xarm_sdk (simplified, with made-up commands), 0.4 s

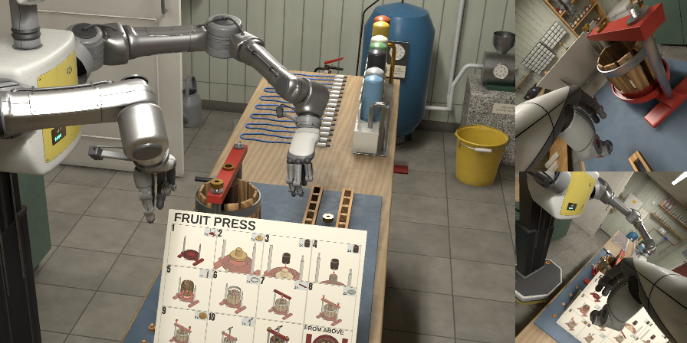R 477 -401 369, 0 1 -100, -9 100 1, 36, tips 14 25 134, 25 76 136, 7 77 136, -11 43 71. L 696 132 172, 13 -2 -99, 11 99 0, 42, tips 14 -22 134, 26 -80 135, 7 -80 135, -11 -44 71. Base. Camera 898 -1660 1110, -15 88 -45, 98 18 2
right.set_servo_cartesian([477.1, -400.8, 369.5, 179.7, 0.1, -174.8])
right.set_gripper_position(292)
right.move_thumb(14.3, 24.8, 134.2)
right.move_index(25.4, 76.3, 135.5)
right.move_middle(7.2, 76.9, 135.6)
right.move_ring(-10.8, 43.2, 70.9)
left.set_servo_cartesian([695.8, 131.6, 172.5, -179.9, 7.3, 173.7])
left.set_gripper_position(342)
left.move_thumb(13.9, -22.0, 133.9)
left.move_index(25.8, -80.0, 135.4)
left.move_middle(6.8, -80.0, 135.1)
left.move_ring(-10.8, -43.6, 71.3)
base.move(0.0, 0.0, 0.0)

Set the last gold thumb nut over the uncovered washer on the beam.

right.set_servo_cartesian([477.6, -400.7, 369.0, 179.7, 0.1, -174.8])
right.move_thumb(14.5, 24.7, 134.2)
right.move_middle(7.1, 77.0, 135.5)
right.move_ring(-10.8, 43.1, 70.4)
left.set_servo_cartesian([739.9, 205.4, 107.6, -180.0, 7.9, 174.2])
left.set_gripper_position(344)
left.move_thumb(14.1, -22.0, 134.0)
left.move_index(25.8, -80.8, 135.3)
left.move_middle(6.8, -80.5, 135.1)
left.move_ring(-10.8, -43.7, 71.0)
